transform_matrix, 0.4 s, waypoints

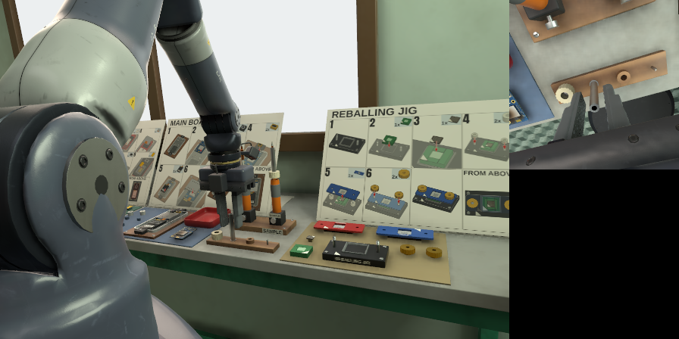R 440 303 55, 0 -1 -100, 39 -92 1, 25. Base. Camera 33 -290 313, 62 76 -20, 76 -64 -8
matrix: 0.920 0.391 -0.001 0.440 0.391 -0.920 -0.007 0.303 -0.004 0.006 -1.000 0.055; gripper: 0.025
base: 0.000 0.000 0.000

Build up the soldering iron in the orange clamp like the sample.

matrix: 0.921 0.391 0.002 0.440 0.391 -0.921 0.000 0.303 0.001 0.001 -1.000 0.054; gripper: 0.000
